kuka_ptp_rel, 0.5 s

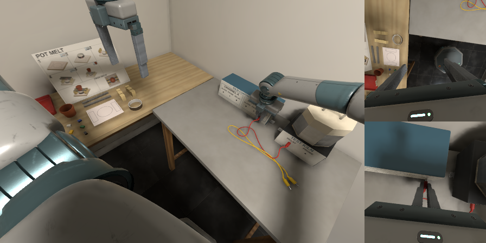R joints 93 1 -118 65 -96 63 -95, 773 10 914, 32 -9 -94, -27 -96 0, 12. L joints 1 115 21 123 -57 93 -141, 382 437 1244, 0 0 -100, 0 -100 0, 128. Torso joints 761. Camera 119 47 1482, 54 37 -76, 57 -82 0

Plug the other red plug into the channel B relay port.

R: PTP_REL {A1 -0.85, A2 -0.52, A3 0.44, A4 -3.55, A5 0.83, A6 -0.08, A7 -3.09}
R: GRIP(0.0)
L: PTP_REL {A1 -0.47, A2 0.21, A3 0.09, A4 -0.25, A5 -0.03, A6 -0.23, A7 -0.17}
